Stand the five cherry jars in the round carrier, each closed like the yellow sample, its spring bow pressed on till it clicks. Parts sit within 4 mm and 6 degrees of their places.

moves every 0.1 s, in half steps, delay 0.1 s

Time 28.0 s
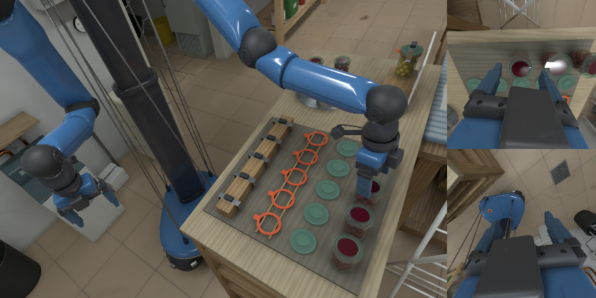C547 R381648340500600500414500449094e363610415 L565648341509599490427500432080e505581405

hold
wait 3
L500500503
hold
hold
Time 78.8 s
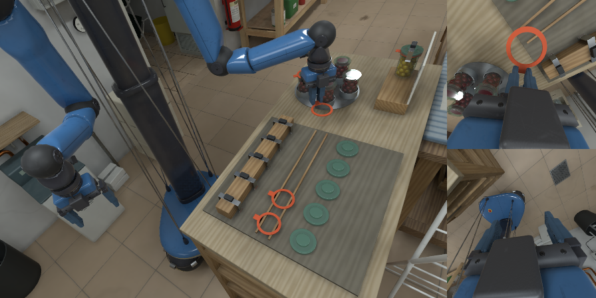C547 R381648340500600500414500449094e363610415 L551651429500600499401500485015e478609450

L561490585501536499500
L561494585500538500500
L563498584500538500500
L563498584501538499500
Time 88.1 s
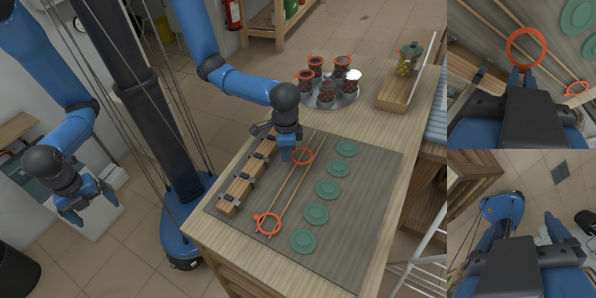C547 R381648340500600500414500449094e363610415 L518663381499600499489499401015e468610444

L544484561501464499500
L544484561500462500500
L545484559500462500500
L545482559501464499500
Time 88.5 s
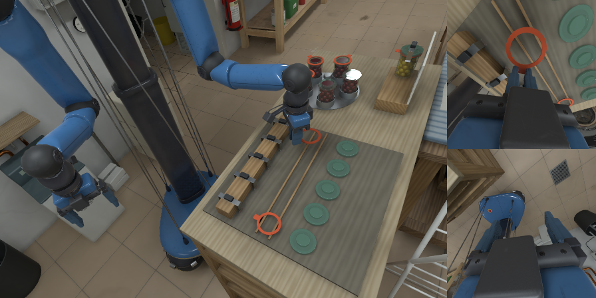C547 R381648340500600500414500449094e363610415 L529659396500600499521499402015e468610447

L544482558501464499500
L542484559500462500500
L544484561501462501500
L545482559503462500500
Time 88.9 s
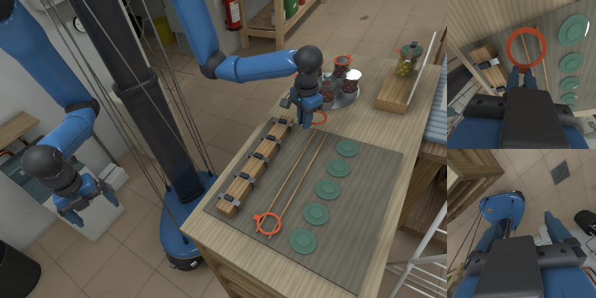C547 R381648340500600500414500449094e363610415 L538655408500600499545499411015e470610448

L545482559501462499500
L544484561501464499500
L542484559500464500500
L544482558500462500500
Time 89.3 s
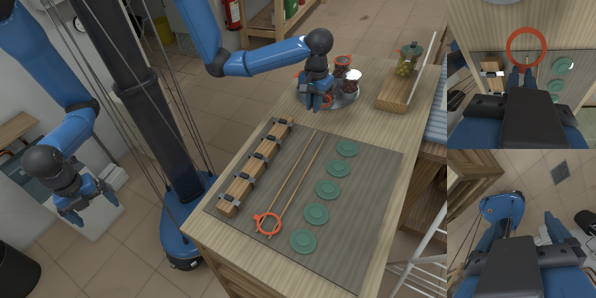C547 R381648340500600500414500449094e363610415 L549651423500600500571500430015e474609449

L544482561501462499500
L544484561501464499500
L544486558500464500500
L538490552500468500500
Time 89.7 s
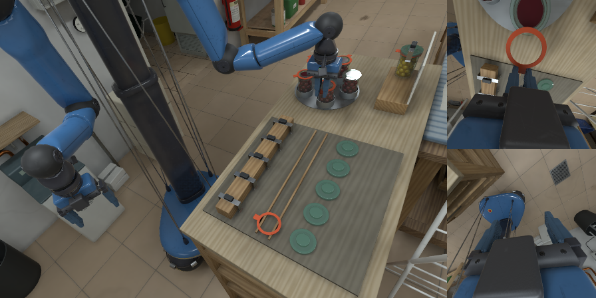C547 R381648340500600500414500449094e363610415 L558648436500600500588500453015e481608450

L531498545503472500500
L523508530503480500500
L514516517500488500500
L505514509
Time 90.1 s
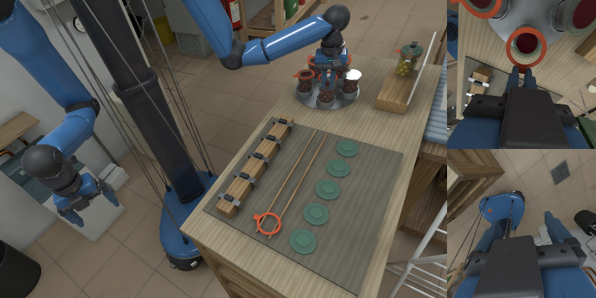C547 R381648340500600500414500449094e363610415 L565648444500600500595500470015e487606452

L501508504
L500504500
hold
hold
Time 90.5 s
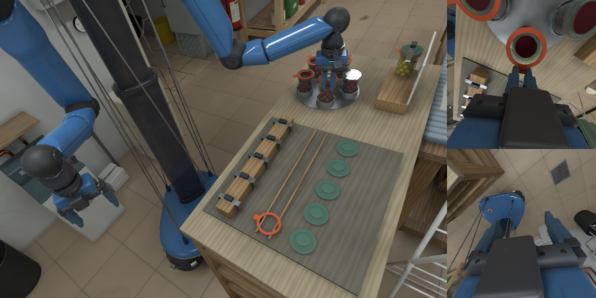C547 R381648340500600500414500449094e363610415 L565650445500600500596500471015e487606452

hold
L500512500
L500524500
L500522500
L500512500501500499525
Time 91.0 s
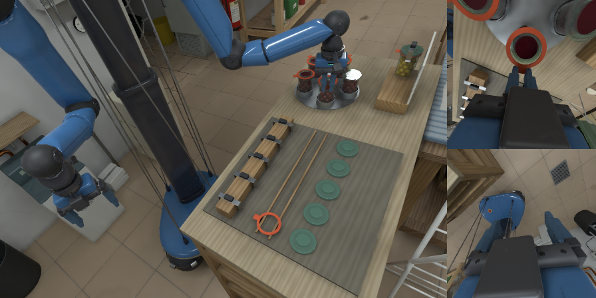C547 R381648340500600500414500449094e363610415 L565653445499600500596501471015e487607452

L500506500
hold
hold
hold
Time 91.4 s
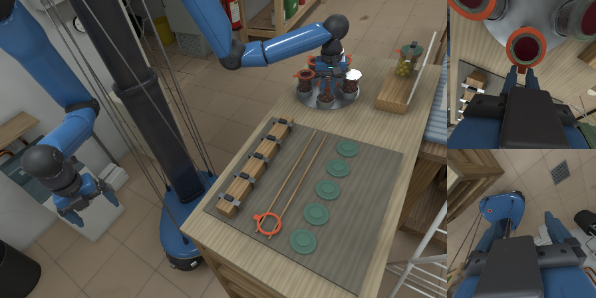C547 R381648340500600500414500449094e363610415 L565655445500600501596500471029e487607452

hold
hold
hold
L493488493500504500500
L485480481500510500500
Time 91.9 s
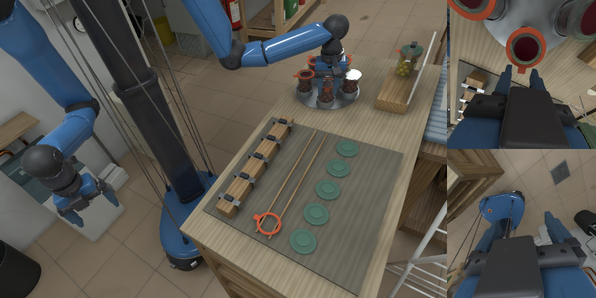C547 R381648340500600500414500449094e363610415 L565654445500600501596500471040e487607452

L471488461499520501500
L458502444499528501500
L449508432500534500500
L448510428500536500500
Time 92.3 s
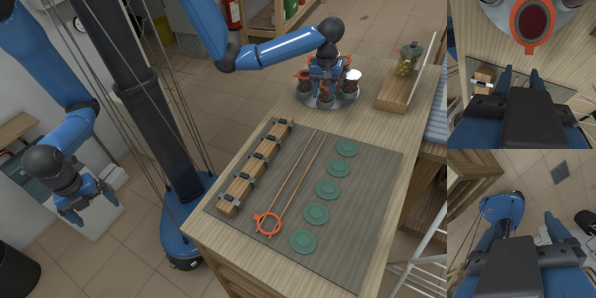C547 R381648340500600500414500449094e363610415 L558653435500600500589500455040e482608451

L448512428500538500500
L447512429499538501500
L447512429499538501500
L448512428499536499500
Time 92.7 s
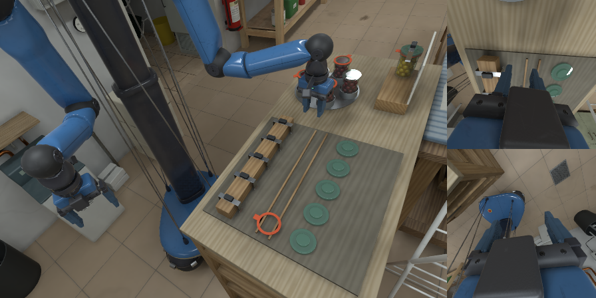C547 R381648340500600500414500449094e363610415 L546655419500600501573500431040e474610449

L447512426500536500500
L447512429499538501500
L447512429499538501500
L448512428499538501500
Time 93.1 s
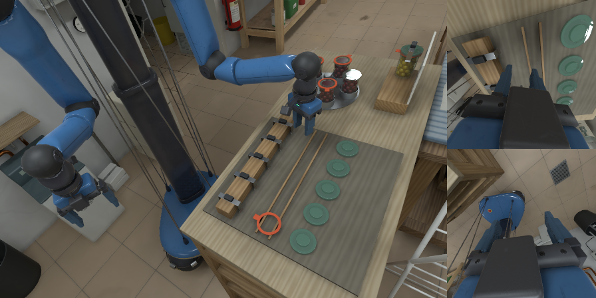C547 R381648340500600500414500449094e363610415 L535658403500600501550500413040e469610448

L448512428499536501500
L448510428499536501500
L448510428499538501500
L448512428500538500500
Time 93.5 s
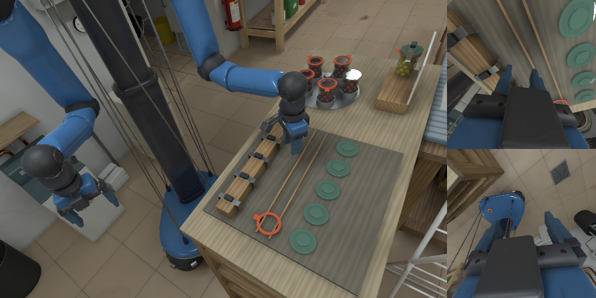C547 R381648340500600500414500449094e363610415 L524660389500600500527500404040e468610445

L448512428500536500500
L447510429499536501500
L448510428499538501500
L448510428499538501500
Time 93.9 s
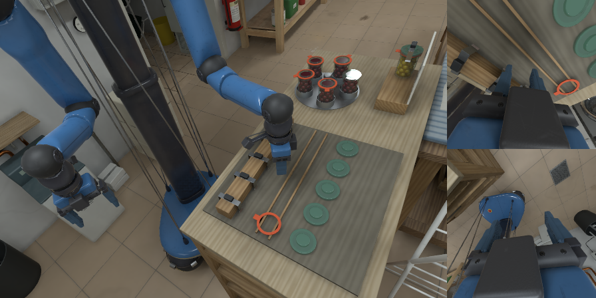C547 R381648340500600500414500449094e363610415 L511663371500600501495501400040e469609440

L448510428499538501500
L448512428499536501500
L447512429499536501500
L448510431497536500500
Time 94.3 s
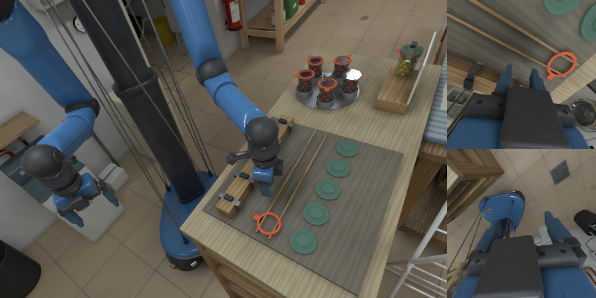C547 R381648340500600500414500449094e363610415 L499666355500600501467500406040e469607431

L454510437499532499500
L460510447500528500500
L471510461499520501500
L482512475499512501500
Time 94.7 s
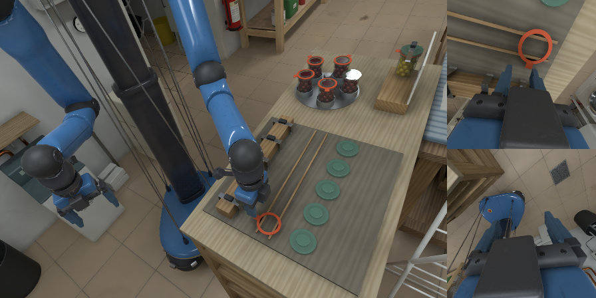C547 R381648340500600500414500449094e363610415 L490668343501600500447501415040e469604420

L492512488500506500500
L499508496500502500500
hold
hold
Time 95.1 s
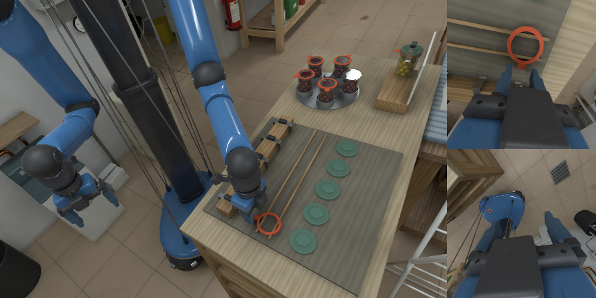C547 R381648340500600500414500449094e363610415 L488671340500600500442500418040e469602417

L500500503
hold
hold
hold
L500506500
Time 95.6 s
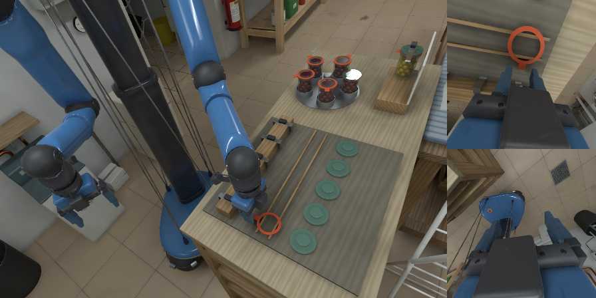C547 R381648340500600500414500449094e363610415 L488671340500600500442500418040e469602417

L501514501
L500514503
L500512500499500501460
L500510500
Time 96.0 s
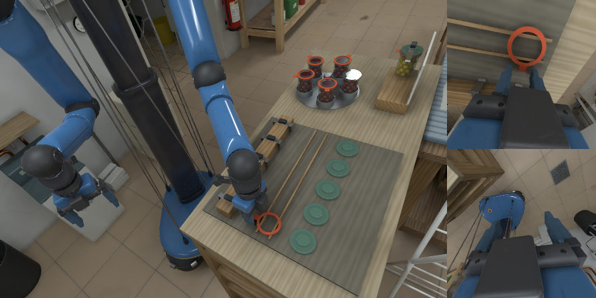C547 R381648340500600500414500449094e363610415 L488674340500600500442500418040e469602417

L500506500
hold
hold
hold
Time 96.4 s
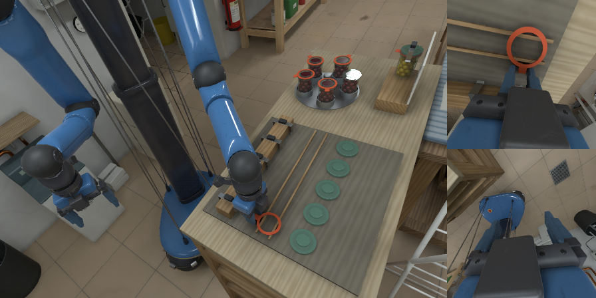C547 R381648340500600500414500449094e363610415 L488675340500600500442500418020e469602417

hold
hold
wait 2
L506486506500496500500
L511470512500490500500
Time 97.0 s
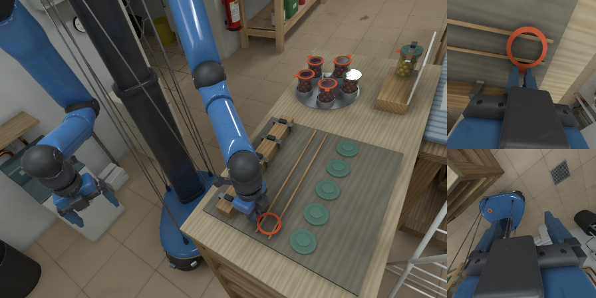C547 R381648340500600500414500449094e363610415 L488675340500600500443500418015e469602417

L523466525501480499500
L536470538501472499500
L543478548500466500500
L547482549500464500500
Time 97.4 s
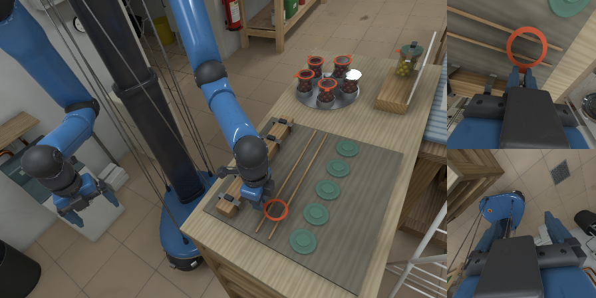C547 R381648340500600500414500449094e363610415 L494668347500600500457500410015e469604422

L548486548500464500500
L545488548500464500500
L545488548501462499500
L545488548501462499500
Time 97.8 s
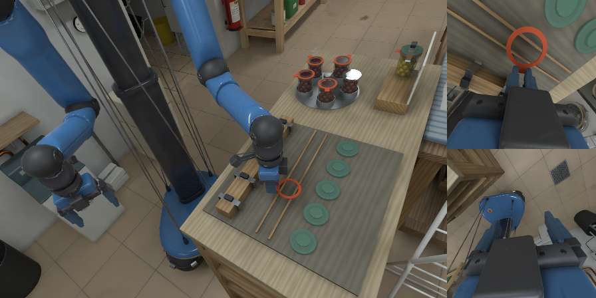C547 R381648340500600500414500449094e363610415 L505665358500600499484499401015e471607429

L545488548500464500500
L547490549500464500500
L548488548501464499500
L545488548503464500500
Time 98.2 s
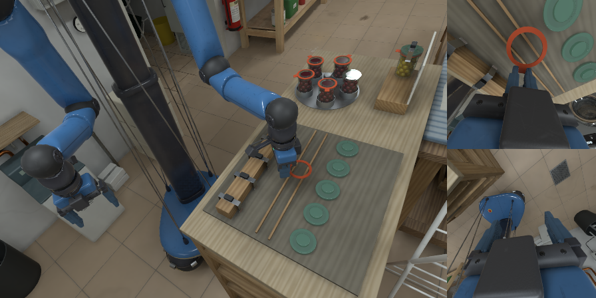C547 R381648340500600500414500449094e363610415 L515662368500600499513499401015e472608435

L545488548501462501500
L547488547500462500500
L547488549501464499500
L547486549501464499500
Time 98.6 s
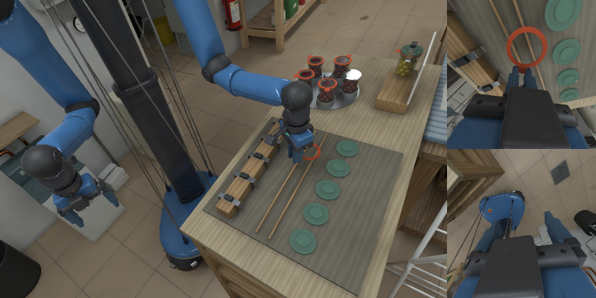C547 R381648340500600500414500449094e363610415 L526660379500600500541500409015e473608438

L545486548500464500500
L545488548500464500500
L548488548501464499500
L548488548501462499500
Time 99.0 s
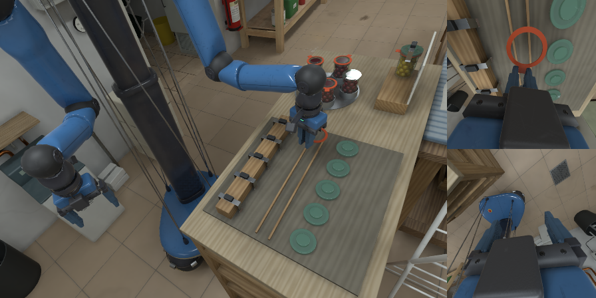C547 R381648340500600500414500449094e363610415 L536657390500600500564500423015e475608441

L547488547500462500500
L545486548500464500500
L545486548501464499500
L545488548501464499500
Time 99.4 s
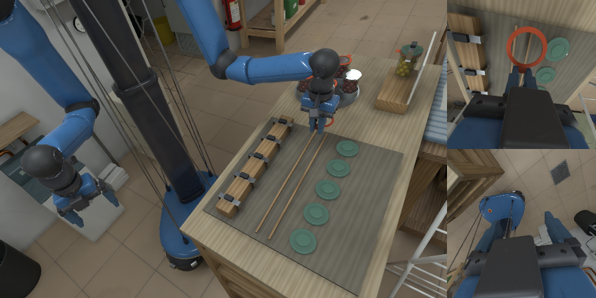C547 R381648340500600500414500449094e363610415 L546654400500600500583500445015e479608442

L547488549500464500500
L547488549500464500500
L545488548501462499500
L547488547501462499500
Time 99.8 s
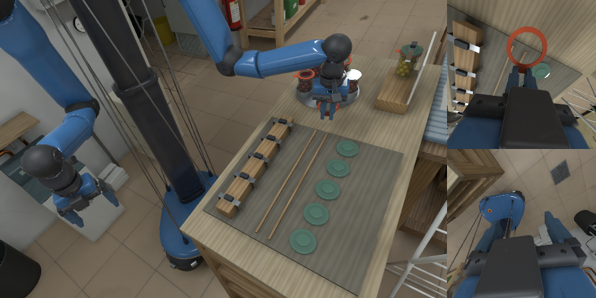C547 R381648340500600500414500449094e363610415 L557651411500600500595500470015e484607443

L545490548500464500500
L547492549500464500500
L547492549501464499500
L547494547501464499500
